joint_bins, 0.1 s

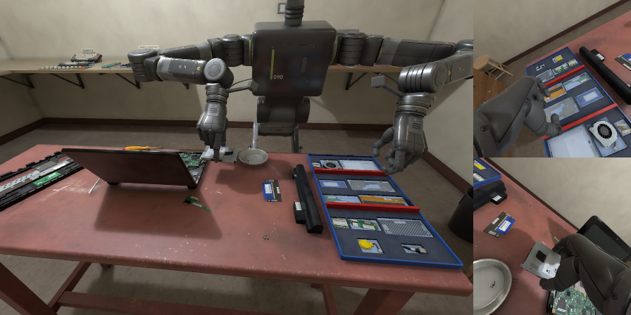R joints 91 64 -88 135 46 -80 79, 447 -221 78, 1 1 -100, 100 -8 1, 45, tips 15 7 124, 15 88 126, 6 45 62, -10 42 56, -22 42 51. L joints 96 63 -91 118 68 -61 67, 488 204 78, -15 -26 -95, -99 0 16, 25, tips 16 -19 106, 16 -74 107, 6 -43 74, -10 -40 66, -21 -39 59. Torso joints 176. Base. Camera 976 -108 399, -84 -10 -54, -11 99 -2

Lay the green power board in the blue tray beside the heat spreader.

128 128 128 128 128 128 128 79 128 128 128 128 128 128 128 128 128 128 128 128 128 128 128 128 128 128 128 128 128 128 67 128 128 128 128 128 128 128 128 128 128 128 128 128 128 128 128 128 130 127
